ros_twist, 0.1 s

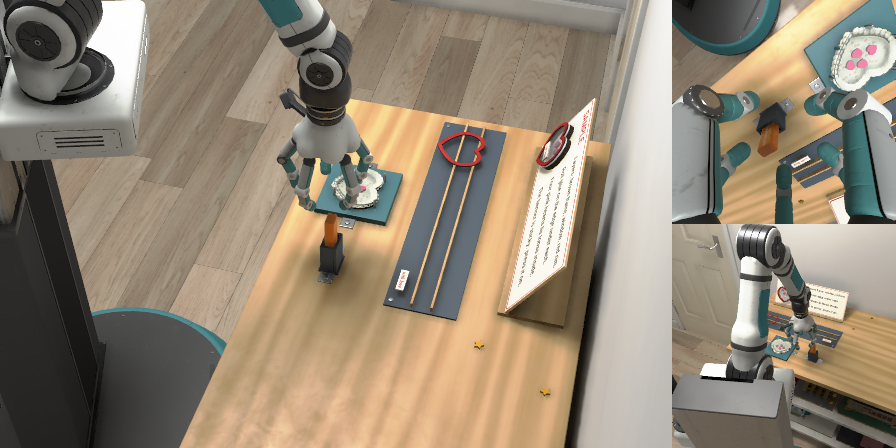R 456 -95 134, 0 1 -100, 95 -32 0, 77, tips 0 -50 147, 42 -14 146, 26 36 146, -26 36 147, -43 -14 146. Base. Camera 409 -1326 1273, 4 71 -70, 100 -6 -1

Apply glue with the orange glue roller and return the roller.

twist: {linear: {x: 0.015, y: -0.120, z: -0.003}, angular: {x: -0.03, y: -0.02, z: -0.03}}
gripper: {position: 0.071}
thumb: {thumb_x: 0.000, thumb_y: 0.017, thumb_z: -0.005}
index: {index_x: -0.038, index_y: 0.010, index_z: -0.011}
middle: {middle_x: -0.023, middle_y: -0.035, middle_z: -0.011}
ring: {ring_x: 0.024, ring_y: -0.034, ring_z: -0.011}
little: {little_x: 0.040, little_y: 0.012, little_z: -0.011}
cmd_vel: {linear: {x: 0.000, y: 0.000}, angular: {z: 0.00}}
